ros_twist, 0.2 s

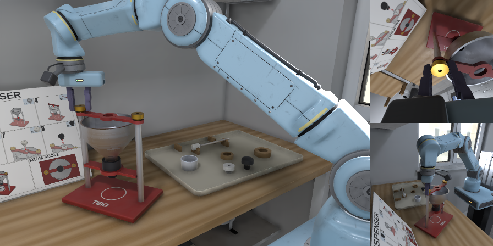R 651 289 248, 0 0 -100, -56 -83 0, 28. Base. Camera -119 508 441, 77 -57 -30, -59 -81 1

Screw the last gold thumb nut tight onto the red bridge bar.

twist: {linear: {x: 0.016, y: -0.023, z: 0.000}, angular: {x: 0.00, y: 0.00, z: -2.04}}
gripper: {position: 0.000}
cmd_vel: {linear: {x: 0.000, y: 0.000}, angular: {z: 0.00}}
